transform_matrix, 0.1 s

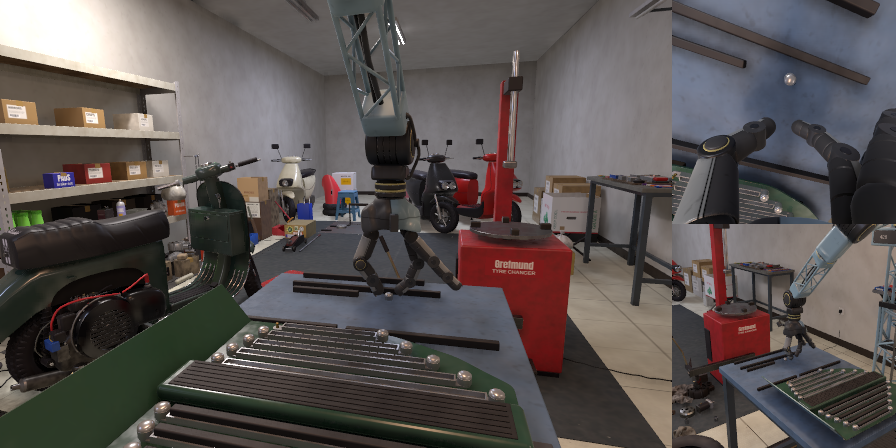R 526 -272 874, 0 0 -100, -99 -12 -1, 21, tips 0 -23 176, 30 123 159, 0 21 178, -30 123 159. Camera 524 501 1142, 14 -97 -18, -99 -13 -2
matrix: 0.124 -0.992 0.005 0.526 -0.992 -0.124 0.001 -0.272 -0.001 -0.005 -1.000 0.874; gripper: 0.021; thumb: 0.000 -0.023 0.176; index: 0.030 0.123 0.159; middle: 0.000 0.021 0.178; ring: -0.030 0.123 0.159

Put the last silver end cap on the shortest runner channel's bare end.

matrix: 0.123 -0.992 0.005 0.522 -0.992 -0.123 -0.002 -0.277 0.002 -0.005 -1.000 0.869; thumb: 0.000 -0.024 0.176; index: 0.030 0.125 0.157; middle: 0.000 0.020 0.178; ring: -0.030 0.125 0.156
